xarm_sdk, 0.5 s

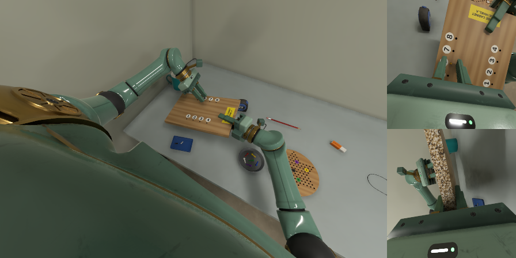R 456 145 136, 12 97 -21, 5 -21 -98, 18. L 508 279 141, 16 -66 -73, -97 -24 0, 24. Camera 109 41 598, 43 31 -85, 59 -81 0
right.set_servo_cartesian([456.2, 145.0, 136.1, -101.9, -4.4, -5.9])
right.set_gripper_position(138)
left.set_servo_cartesian([508.4, 278.6, 140.8, -180.0, -42.8, -76.0])
left.set_gripper_position(185)

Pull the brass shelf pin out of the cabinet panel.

right.set_servo_cartesian([455.6, 145.0, 138.5, -100.5, -4.2, -6.0])
right.set_gripper_position(1)
left.set_servo_cartesian([508.8, 276.9, 132.7, -179.8, -42.8, -76.1])
